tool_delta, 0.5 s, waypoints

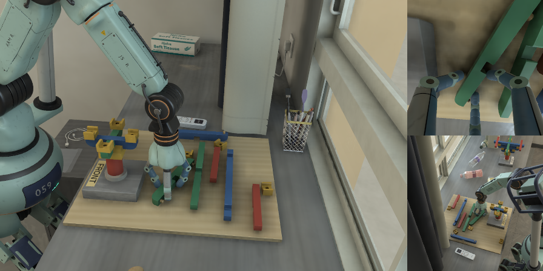R -74 640 738, 1 100 0, 90 -1 -44, 48, tips 0 -32 147, 28 16 147, -28 16 147. Base. Camera 1466, 2 54 84, 100 -3 0

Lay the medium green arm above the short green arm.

R500500501500500500468t500518495i479488493m520488492 B500500500
